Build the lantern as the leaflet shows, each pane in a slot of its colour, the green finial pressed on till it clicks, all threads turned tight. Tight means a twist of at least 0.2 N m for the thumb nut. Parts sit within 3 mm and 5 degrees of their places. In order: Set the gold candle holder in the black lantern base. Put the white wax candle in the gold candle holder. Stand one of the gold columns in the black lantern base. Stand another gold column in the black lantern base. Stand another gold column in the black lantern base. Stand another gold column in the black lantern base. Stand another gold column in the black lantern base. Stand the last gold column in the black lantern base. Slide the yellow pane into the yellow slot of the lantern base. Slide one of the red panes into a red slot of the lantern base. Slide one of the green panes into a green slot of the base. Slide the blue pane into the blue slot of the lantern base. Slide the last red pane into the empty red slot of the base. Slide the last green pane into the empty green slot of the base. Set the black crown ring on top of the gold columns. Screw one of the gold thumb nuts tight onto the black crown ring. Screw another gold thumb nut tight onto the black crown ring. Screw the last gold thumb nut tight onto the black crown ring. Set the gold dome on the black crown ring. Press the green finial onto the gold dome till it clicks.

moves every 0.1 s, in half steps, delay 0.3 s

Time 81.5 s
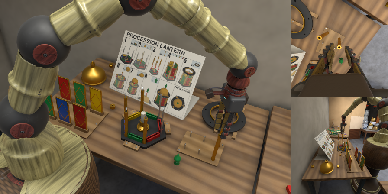C540 R580685428500600500507500400035e497556404

hold
R498518499
R497540501501500498500
R496554500
R496552500
R496542498
R496526498
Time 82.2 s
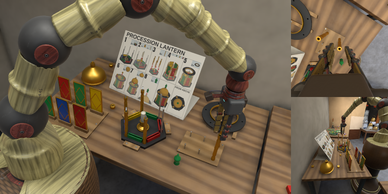C540 R580690428500600500507500400035e499558405

R496510498
R496500500
hold
R497496501500500500473
hold
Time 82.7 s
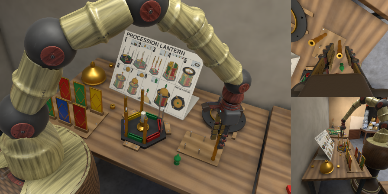C540 R580700428500600501507501400035e502563406

R498496499
hold
hold
hold
hold
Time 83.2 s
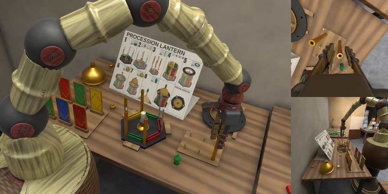C540 R580700428500600501507501400035e503563406

hold
hold
hold
hold
hold
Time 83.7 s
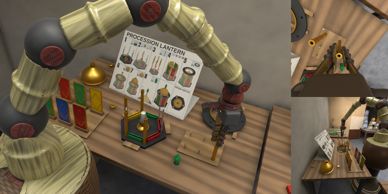C540 R580700428500600501507501400014e502563406

R497496501500500500504
hold
hold
hold
hold
